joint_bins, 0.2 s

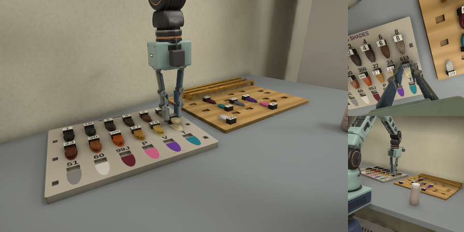R joints -11 40 -5 84 4 56 16, 594 75 53, 0 0 -100, -20 -98 0, 23. Torso joints 352. Base. Camera 156 405 275, 73 -56 -40, -62 -78 -4

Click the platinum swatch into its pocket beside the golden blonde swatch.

128 129 128 128 128 127 128 0 128 128 128 128
